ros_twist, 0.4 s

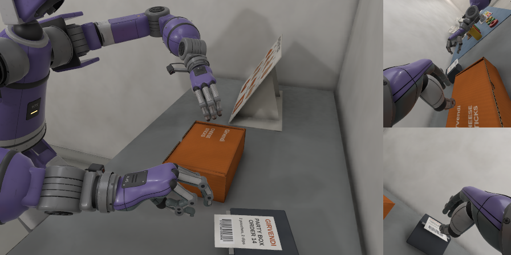R 677 -254 981, 69 29 -66, 62 22 75, 25, tips 15 28 124, 24 67 125, 6 68 125, -10 40 65. L 606 61 1002, 41 -23 -88, -31 87 -37, 32, tips 15 -24 124, 21 -71 125, 4 -71 125, -12 -71 122. Base. Camera 794 -613 1336, -29 83 -47, 94 34 0

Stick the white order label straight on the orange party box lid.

right_twist: {linear: {x: 0.013, y: -0.009, z: -0.109}, angular: {x: 0.19, y: -0.48, z: -0.07}}
right_gripper: {position: 0.030}
right_thumb: {thumb_x: 0.000, thumb_y: 0.000, thumb_z: 0.000}
right_index: {index_x: 0.000, index_y: 0.000, index_z: 0.000}
right_middle: {middle_x: 0.000, middle_y: 0.000, middle_z: 0.000}
right_ring: {ring_x: 0.000, ring_y: 0.000, ring_z: 0.003}
left_twist: {linear: {x: 0.060, y: 0.083, z: 0.018}, angular: {x: 0.06, y: -0.11, z: -0.64}}
left_gripper: {position: 0.032}
left_thumb: {thumb_x: 0.000, thumb_y: 0.000, thumb_z: 0.000}
left_index: {index_x: 0.000, index_y: 0.000, index_z: 0.000}
left_middle: {middle_x: 0.000, middle_y: 0.000, middle_z: 0.000}
left_ring: {ring_x: 0.000, ring_y: 0.000, ring_z: 0.000}
cmd_vel: {linear: {x: 0.000, y: 0.000}, angular: {z: 0.000}}
